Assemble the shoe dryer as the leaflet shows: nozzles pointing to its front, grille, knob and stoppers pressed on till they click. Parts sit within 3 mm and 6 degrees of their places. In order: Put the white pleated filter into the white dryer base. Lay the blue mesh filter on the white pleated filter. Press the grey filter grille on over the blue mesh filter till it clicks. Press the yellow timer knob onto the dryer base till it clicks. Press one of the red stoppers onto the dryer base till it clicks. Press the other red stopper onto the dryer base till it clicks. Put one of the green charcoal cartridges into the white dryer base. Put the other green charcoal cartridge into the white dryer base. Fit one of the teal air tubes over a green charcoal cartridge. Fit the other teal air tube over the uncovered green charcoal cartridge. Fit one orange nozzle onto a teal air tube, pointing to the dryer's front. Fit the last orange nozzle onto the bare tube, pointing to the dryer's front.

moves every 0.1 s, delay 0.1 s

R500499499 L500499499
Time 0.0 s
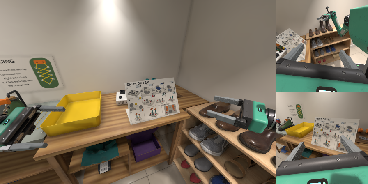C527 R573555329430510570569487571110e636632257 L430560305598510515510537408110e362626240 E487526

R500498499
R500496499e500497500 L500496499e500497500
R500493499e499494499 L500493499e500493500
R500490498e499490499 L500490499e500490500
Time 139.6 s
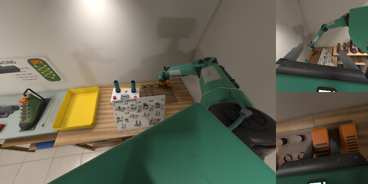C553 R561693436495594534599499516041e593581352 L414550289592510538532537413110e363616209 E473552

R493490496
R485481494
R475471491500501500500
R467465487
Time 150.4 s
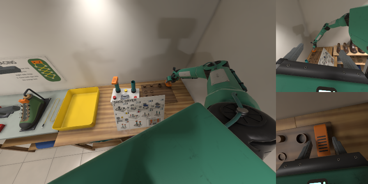C553 R584695436494592539599500516061e604581346 L414550289592510538532537413110e363617209 E473552

R499521507
R500514504
R500506501
hold
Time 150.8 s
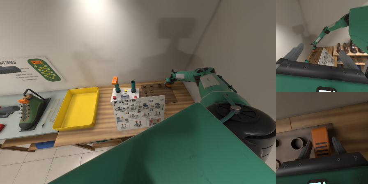C553 R583704440494592539599500516061e595593346 L414550289592510538532537413110e363616209 E473552

hold
hold
hold
R500498499500500500475
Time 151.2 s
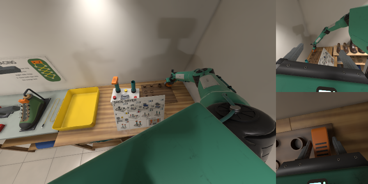C553 R583704440494592539599500516061e595594346 L414550289592510538532537413110e363617209 E473552

hold
hold
hold
hold
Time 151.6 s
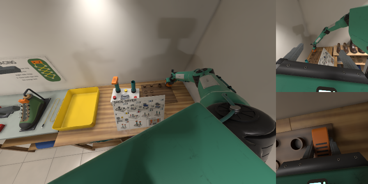C553 R583704440494592539599500516041e595594346 L414550289592510538532537413110e363617209 E473552

R499498498500500500494
R499496499
R500492499
R500485499
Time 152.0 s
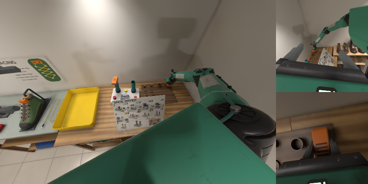C553 R583703440494592539599500516041e595593346 L414550289592510538532537413110e363617209 E473552

R499478498
R499476498
R499480498
R500487498
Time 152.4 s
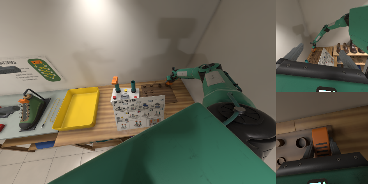C553 R583694440494592539599500516041e600585347 L414550289592510538532537413110e363617209 E473552

hold
hold
hold
R493490497
